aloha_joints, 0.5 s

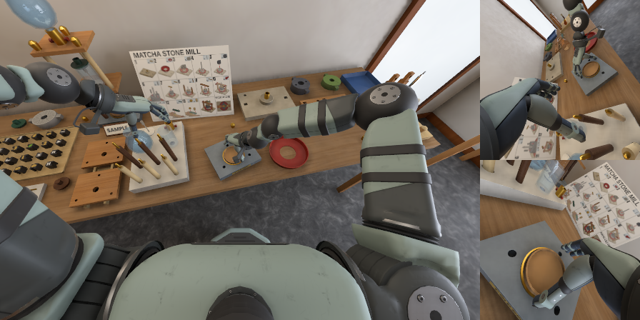R joints 107 16 54 105 26 17 -44, 488 28 54, -3 7 -100, 78 63 2, 81, tips 13 -17 100, 17 93 102, 3 97 102, -10 97 98. L joints 160 5 -35 115 -53 -29 -52, 440 263 261, 0 -1 -100, -63 78 0, 81, tips 13 10 103, 18 -89 104, 3 -89 105, -11 -90 102. Torso joints 688. Base. Head 0 60. Camera 121 1 624, 49 0 -87, 0 -100 0
[2.791, 0.090, -0.616, 2.001, -0.934, -0.506, -0.900, 1.00, 0.013, 0.010, 0.103, 0.018, -0.089, 0.104, 0.003, -0.089, 0.105, -0.011, -0.090, 0.102, 1.869, 0.273, 0.934, 1.824, 0.459, 0.297, -0.765, 1.00, 0.013, -0.017, 0.100, 0.017, 0.093, 0.102, 0.003, 0.097, 0.102, -0.010, 0.097, 0.098, 0.688, 0.000, 0.000, 0.000, 0.001, 1.050]

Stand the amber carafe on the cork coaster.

[2.792, 0.090, -0.616, 2.000, -0.934, -0.508, -0.898, 1.00, 0.013, 0.010, 0.103, 0.018, -0.089, 0.104, 0.003, -0.089, 0.105, -0.011, -0.090, 0.102, 2.019, 0.468, 0.919, 1.896, 0.508, 0.169, -0.820, 1.00, 0.013, -0.017, 0.100, 0.017, 0.096, 0.100, 0.003, 0.097, 0.101, -0.010, 0.097, 0.098, 0.688, 0.000, 0.000, 0.000, 0.003, 1.048]
